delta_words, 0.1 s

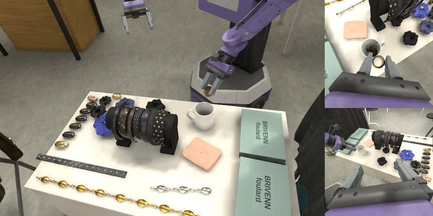R -153 433 890, 17 57 -80, -97 -3 -23, 94. L 114 606 653, -49 80 -35, -58 0 81, 37. Camera 759, -9 73 68, 99 12 0

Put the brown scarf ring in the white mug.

R right 0 L right 5 near 2 tipaway 0 close 6
